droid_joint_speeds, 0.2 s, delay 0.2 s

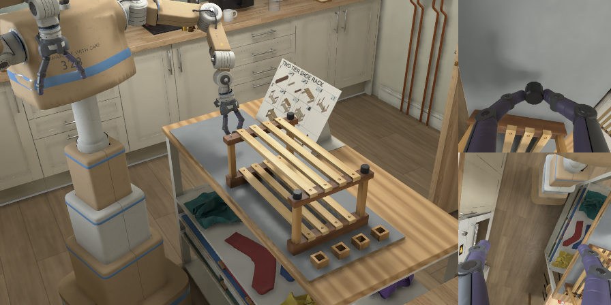R joints 144 28 -99 117 -84 50 87, 285 -199 526, 0 0 -100, 0 100 0, 126, tips 0 -74 146, 0 74 147. L joints 72 61 -111 91 -40 -16 26, 386 434 102, 24 0 -97, 1 100 0, 21, tips 0 18 145, 0 -19 146. Torso joints 749. Base. Camera 1697 -863 1161, -61 59 -53, 71 70 -5

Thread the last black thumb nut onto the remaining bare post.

[0.00, 0.00, 0.00, 0.00, 0.00, 0.00, 0.00, 0.00, 0.000, 0.000, 0.000, 0.000, 0.000, 0.000, 0.00, 0.00, 0.00, 0.00, 0.00, 0.00, 0.00, 0.96, 0.000, 0.000, 0.000, 0.000, 0.000, 0.000, 0.000, 0.156, -0.031, 0.14]
